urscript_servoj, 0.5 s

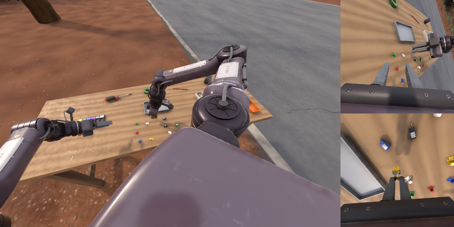R joints 85 89 -108 114 -55 -11 89, 404 -389 854, 23 7 -97, -39 92 -2, 10. L joints 78 -9 -100 30 -50 53 -94, 548 -187 924, -31 -78 -55, -71 -20 68, 36. Torso joints 742. Camera 93 -68 1445, 30 -53 -79, -87 -50 0
servoj([1.4907, 1.5472, -1.8858, 1.9959, -0.9608, -0.1886, 1.5450]) # right
rq_move(233) # right
servoj([1.3587, -0.1540, -1.7367, 0.5222, -0.8641, 0.9250, -1.6425]) # left
rq_move(170) # left
set_torso([0.742])

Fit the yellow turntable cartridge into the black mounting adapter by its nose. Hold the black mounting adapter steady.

servoj([1.4125, 1.5255, -1.9259, 1.9151, -0.8632, -0.1969, 1.6113]) # right
rq_move(255) # right
servoj([1.3862, -0.1096, -1.7483, 0.5437, -0.8823, 0.9605, -1.6531]) # left
rq_move(128) # left
